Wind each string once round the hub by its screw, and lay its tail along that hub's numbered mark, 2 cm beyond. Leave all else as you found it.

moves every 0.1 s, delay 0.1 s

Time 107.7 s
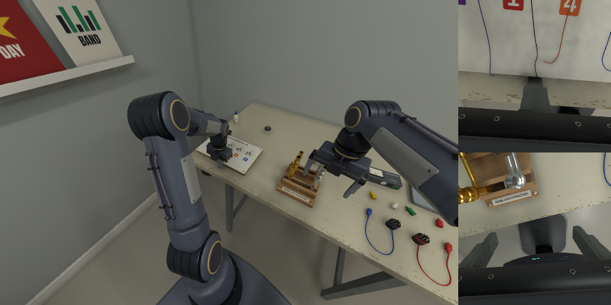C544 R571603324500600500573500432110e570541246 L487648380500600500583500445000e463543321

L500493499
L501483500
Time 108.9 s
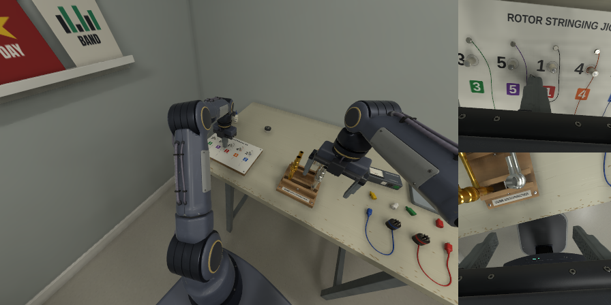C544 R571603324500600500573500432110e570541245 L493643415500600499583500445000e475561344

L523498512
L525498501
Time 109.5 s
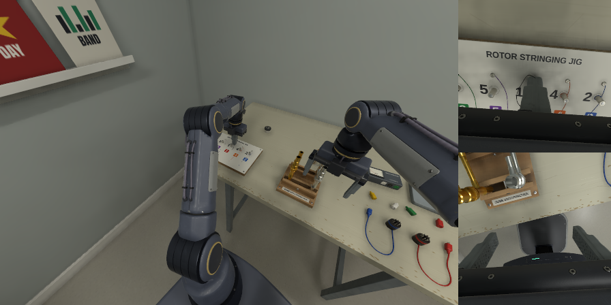C544 R571603324500600500573500432110e570541245 L506643415500600500583500445000e480560344

L486499470
L475499470
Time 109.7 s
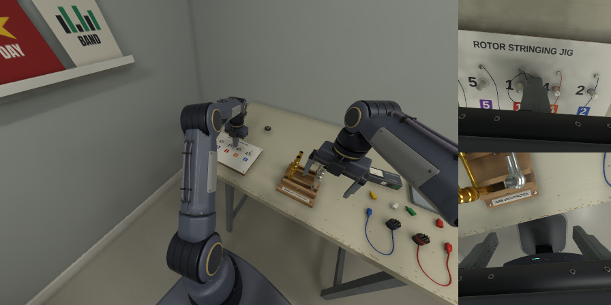C544 R571603324500600500573500432110e570541245 L505643410500600500583500445000e477556340

L467499470
L463500469
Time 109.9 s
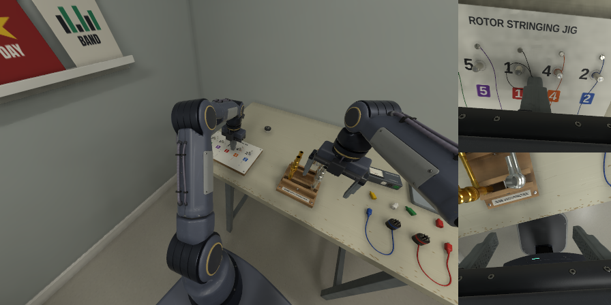C544 R571603324500600500573500432110e570541245 L501643405500600500583500445000e475554337

L464500470
L465501471
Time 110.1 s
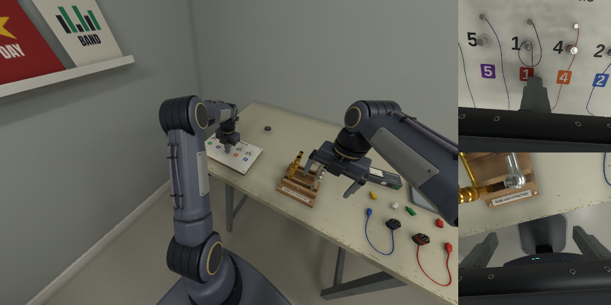C544 R571603324500600500573500432110e570541246 L492643398500600500583500445000e468548330

L473500476
L482500482
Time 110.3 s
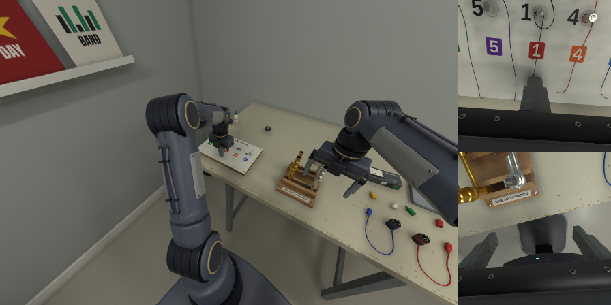C544 R571603324500600500573500432110e570541246 L487643394500600500583500445000e466547328

L493499489500500500500
hold
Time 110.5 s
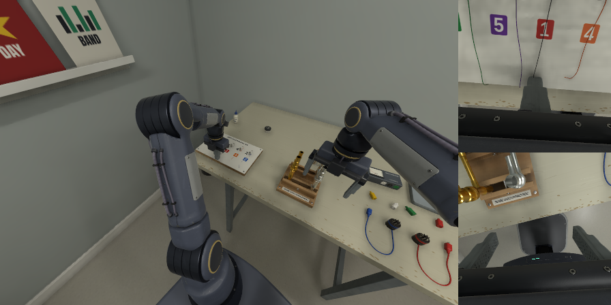C544 R571603324500600500573500432110e570541246 L482644389500600500583500445000e464545324

L499499498
hold
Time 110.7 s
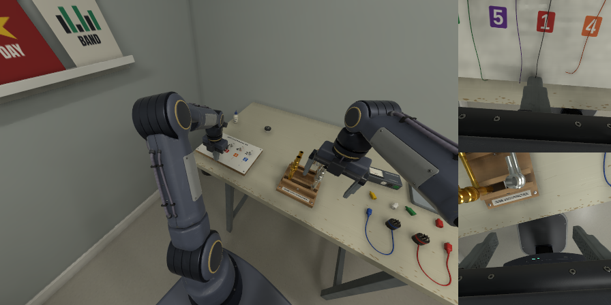C544 R571603324500600500573500432110e570541246 L482644389500600500583500445000e464545323

hold
L501499499500500500515
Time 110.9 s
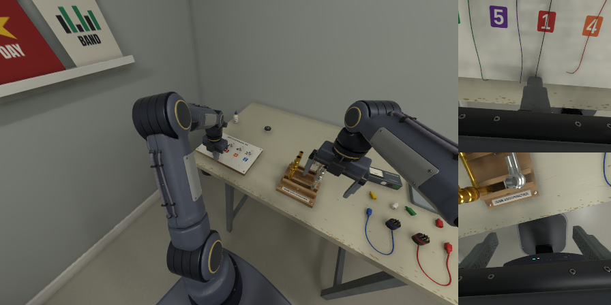C544 R571603324500600500573500432110e570541246 L482644389500600500583500445000e464545324

hold
hold
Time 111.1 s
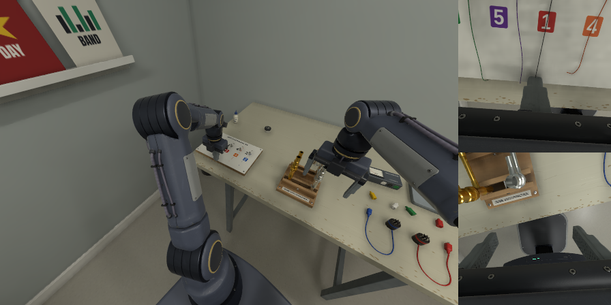C544 R571603324500600500573500432110e570541246 L482644389500600500583500445000e464545324

hold
hold
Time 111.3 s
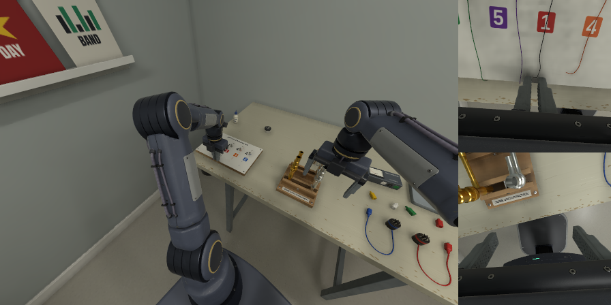C544 R571603324500600500573500432110e570541246 L482644389500600500583500445015e464545324

hold
hold
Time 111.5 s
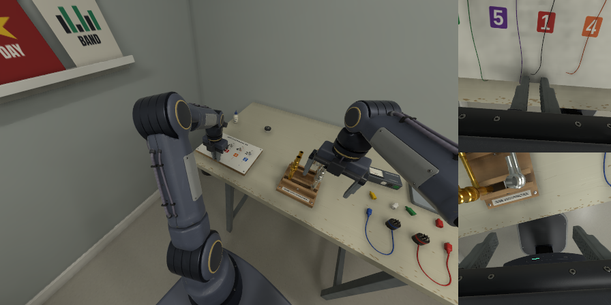C544 R571603324500600500573500432110e570541246 L482644389500600500583500445015e464545324

L497496496
L492493491
L486493492
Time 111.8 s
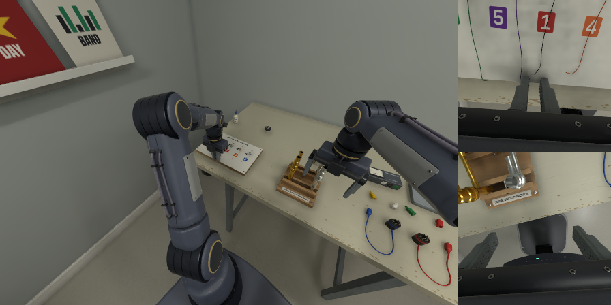C544 R571603324500600500573500432110e570541246 L482643388500600500583500445015e464544323

L481497498
L483504502
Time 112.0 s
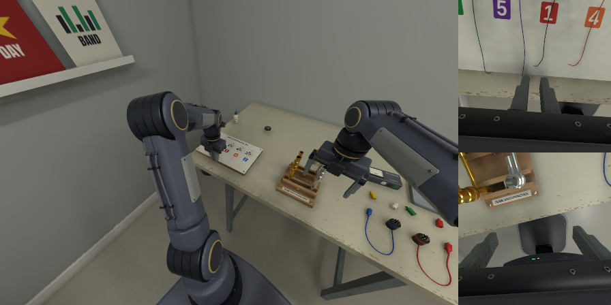C544 R571603324500600500573500432110e570541246 L478642387500600500583500445015e462543321

L490512502
L497515501
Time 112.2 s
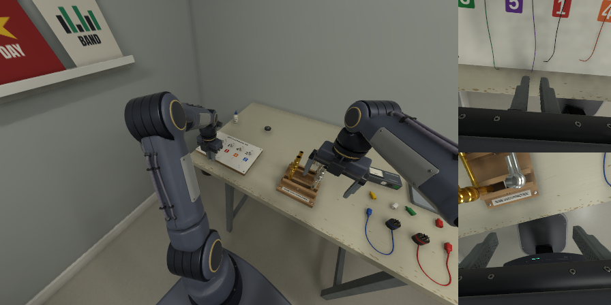C544 R571603324500600500573500432110e570541246 L475643388500600500583500445015e462544322

L500513500
L500507499
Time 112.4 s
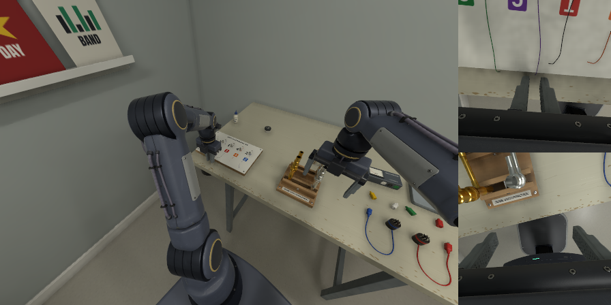C544 R571603324500600500573500432110e570541246 L475646388500600500583500445015e462545323

L500503499
L500500499
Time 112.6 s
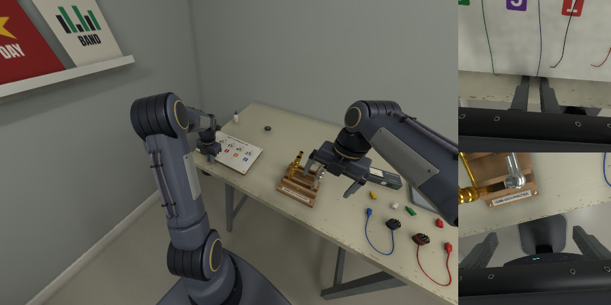C544 R571603324500600500573500432110e570541246 L474648388500600500583500445015e462545324

hold
L500499499500500500497
L500499499500500500496
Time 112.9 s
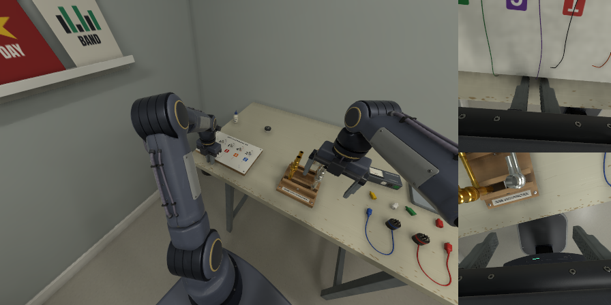C544 R571603324500600500573500432110e570541246 L474648388500600500583500445015e463545324

hold
hold
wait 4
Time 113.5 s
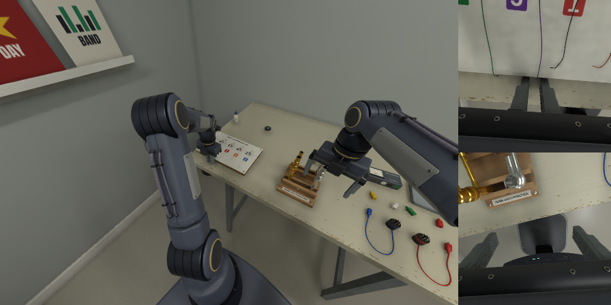C544 R571603324500600500573500432110e570541246 L474648388500600500583500445015e463545324

L500498499501500500497
hold
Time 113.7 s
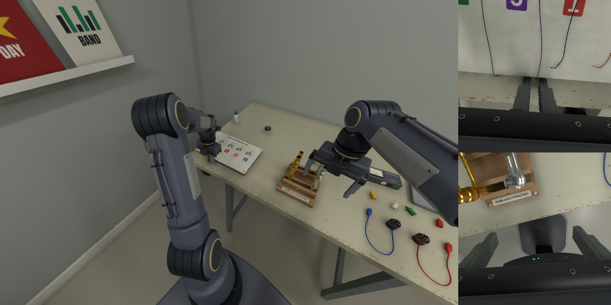C544 R571603324500600500573500432110e570541246 L474648388500600500583500445011e463545324

L500499498500500500497
hold
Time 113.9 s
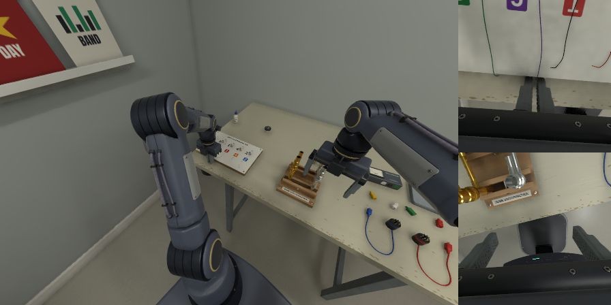C544 R571603324500600500573500432110e570541246 L474648388500600500583500445006e462545324

hold
L500493499
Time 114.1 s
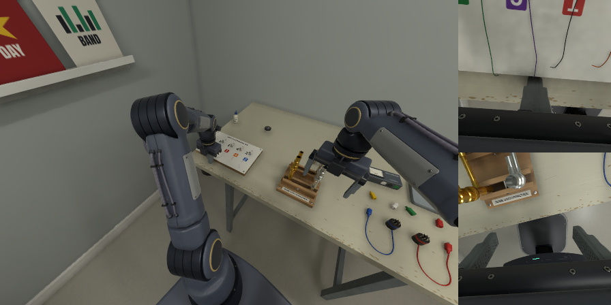C544 R571603324500600500573500432110e570541246 L474648388500600500583500445000e462545324

L501483500
L504481507
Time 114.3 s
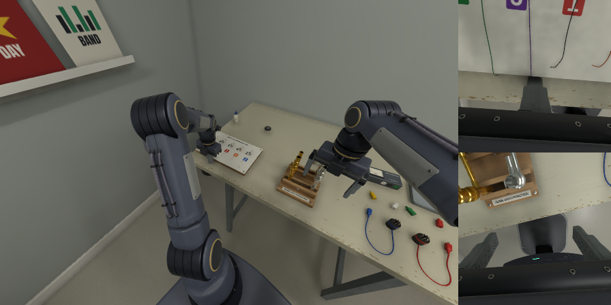C544 R571603324500600500573500432110e570541246 L474647388500600500583500445000e462545323

L507487518
L509496533
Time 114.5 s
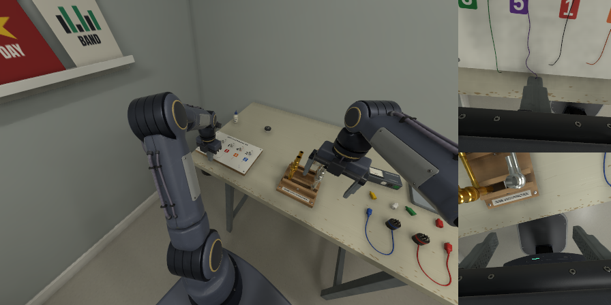C544 R571603324500600500573500432110e570541246 L475643390500600500583500445000e463545325

L509499547
L508500553
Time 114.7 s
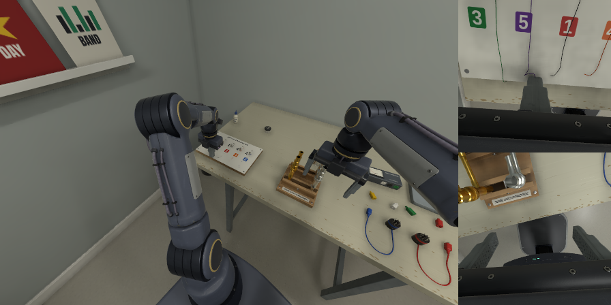C544 R571603324500600500573500432110e570541246 L477643398500600500583500445000e466549331

L507499555
L508499549
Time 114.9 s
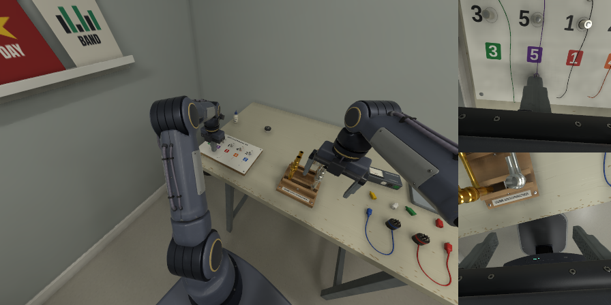C544 R571603324500600500573500432110e570541246 L478643406500600499583500445000e467553335

L510499540
L515499530
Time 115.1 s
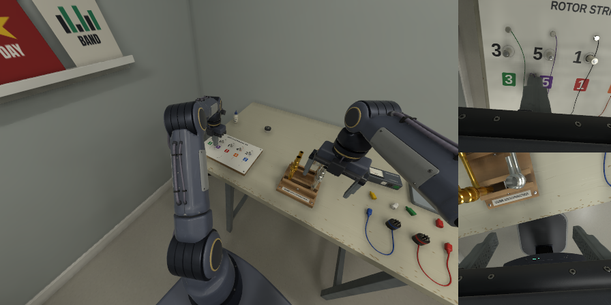C544 R571603324500600500573500432110e570541245 L480643419500600499583499445000e471563346

L519498521
L523498511
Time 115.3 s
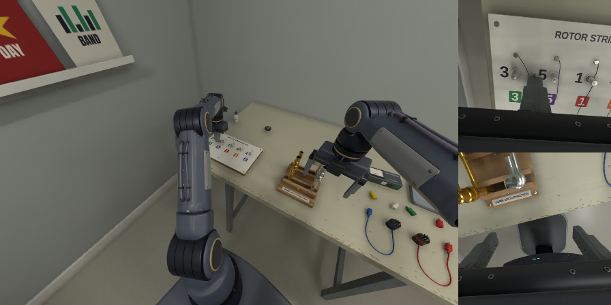C544 R571603324500600500573500432110e570541245 L484643425500600499583499445000e474568350

L525498502
L524499491
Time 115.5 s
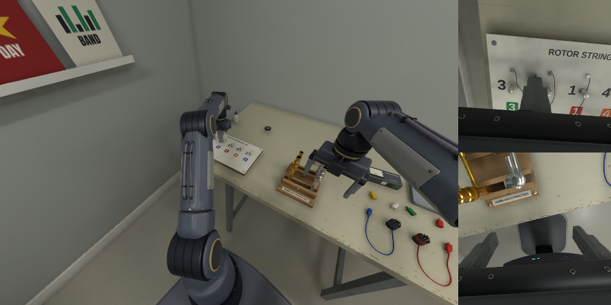C544 R571603324500600500573500432110e570541245 L487643427500600499583499445000e476569351

L520499483501500500500
L509499476
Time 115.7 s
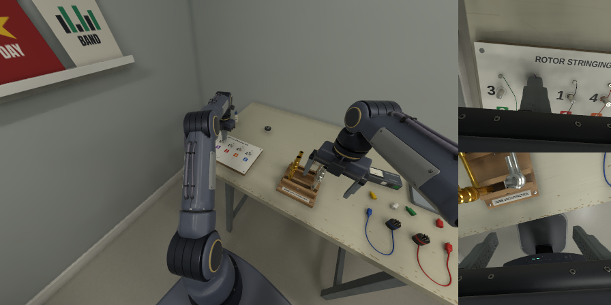C544 R571603324500600500573500432110e570541245 L492643426500600500583500445000e478568350

L498498472
L486499470
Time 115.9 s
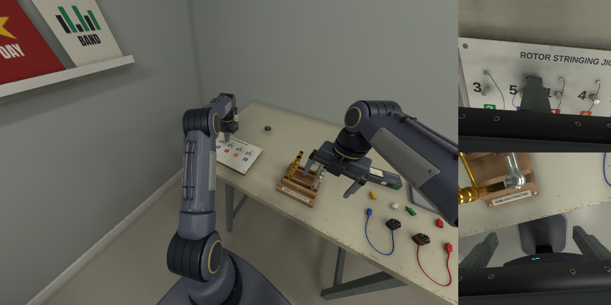C544 R571603324500600500573500432110e570541245 L495643422500600500583500445000e477564347

L476499470
L466500469
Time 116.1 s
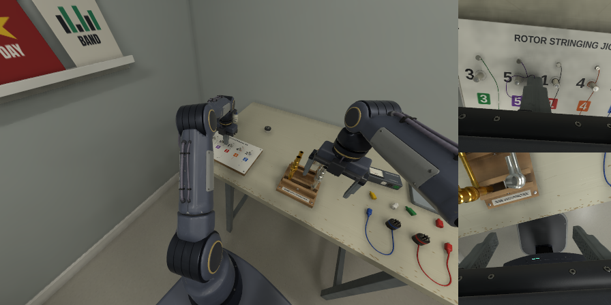C544 R571603324500600500573500432110e570541245 L493643416500600501583500445000e475559343

L462500468
L463500470
